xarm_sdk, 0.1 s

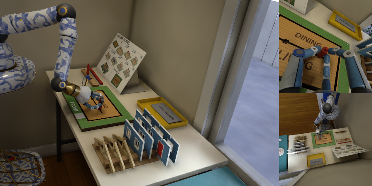R 504 -243 53, 85 6 -53, 3 -100 -6, 19, tips 0 -23 147, 12 9 143, -10 10 144. Base. Camera 37 -1395 764, 46 76 -46, 88 -46 13
arm.set_servo_cartesian([503.7, -242.6, 53.3, -173.0, -58.1, -4.4])
arm.set_gripper_position(112)
arm.move_thumb(0.0, -22.6, 146.6)
arm.move_index(11.5, 9.2, 143.2)
arm.move_middle(-10.4, 10.4, 143.5)
base.move(0.0, 0.0, 0.0)

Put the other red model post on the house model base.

arm.set_servo_cartesian([503.8, -242.6, 55.1, -173.0, -58.1, -4.3])
arm.set_gripper_position(176)
arm.move_thumb(0.0, -25.6, 146.6)
arm.move_index(19.5, 12.2, 146.2)
arm.move_middle(-20.4, 12.4, 146.5)
base.move(-0.1, 0.2, 0.0)
